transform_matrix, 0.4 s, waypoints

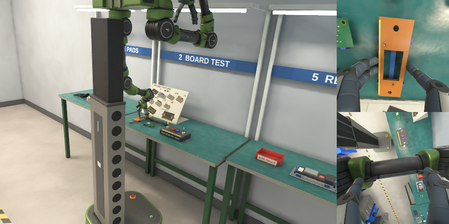R 266 -212 1620, 0 0 -100, 100 0 0, 126, tips 0 -75 146, 12 74 147, -12 74 147. L 395 398 823, 0 0 -100, -17 99 0, 61, tips 0 39 145, 12 -38 147, -12 -39 146. Base. Camera -719 -1320 1572, 60 73 -32, 79 -61 6
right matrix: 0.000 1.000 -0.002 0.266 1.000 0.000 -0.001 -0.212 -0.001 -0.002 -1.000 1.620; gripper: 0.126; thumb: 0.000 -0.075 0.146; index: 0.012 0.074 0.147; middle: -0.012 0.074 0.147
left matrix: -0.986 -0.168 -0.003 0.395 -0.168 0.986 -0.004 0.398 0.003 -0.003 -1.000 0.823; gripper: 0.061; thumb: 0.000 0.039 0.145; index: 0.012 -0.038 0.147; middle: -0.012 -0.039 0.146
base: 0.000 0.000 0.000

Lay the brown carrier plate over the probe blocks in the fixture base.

right matrix: 0.000 1.000 -0.002 0.266 1.000 0.000 0.001 -0.212 0.001 -0.002 -1.000 1.620
left matrix: -0.986 -0.168 -0.003 0.395 -0.168 0.986 -0.004 0.398 0.004 -0.003 -1.000 0.823; gripper: 0.038; thumb: 0.000 0.018 0.141; index: 0.012 -0.021 0.145; middle: -0.012 -0.021 0.144
